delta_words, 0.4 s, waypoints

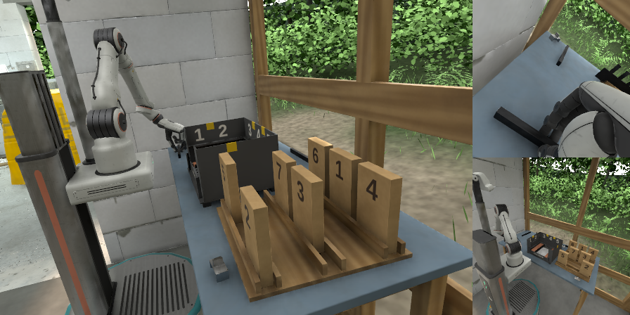R -379 450 1584, 0 100 1, 98 0 20, 11, tips 21 49 177, 34 81 179, 9 81 179, -14 57 94, -31 56 85. Base. Camera 475, -4 32 95, 99 11 0

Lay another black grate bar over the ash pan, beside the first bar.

R right 1 up 5 near 3 tipaway 0 close 11t504535486i496480493m499484492r500500495l501501495 B500500500
